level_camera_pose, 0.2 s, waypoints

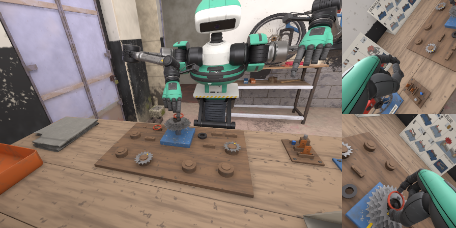R 4 286 594, 1 100 -2, -6 -2 -100, 23, tips 15 21 125, 15 73 125, 6 45 62, -10 43 56, -22 42 51. L 440 140 554, -1 100 1, 67 0 74, 0, tips 33 -78 94, 29 -110 122, 6 -40 64, -10 -38 59, -22 -37 54. Base. Camera 421, -4 43 90, 100 10 0
R501571398501600498494498400023t500500500i500500500m500500500r500500500l500500500 L610535389499600501567500574000t500500500i500500500m500500500r500500500l500500500 B500500500

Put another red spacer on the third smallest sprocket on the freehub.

R499573400501600499495499400008t501512498i501489498 Li500499500m500501500r500500501
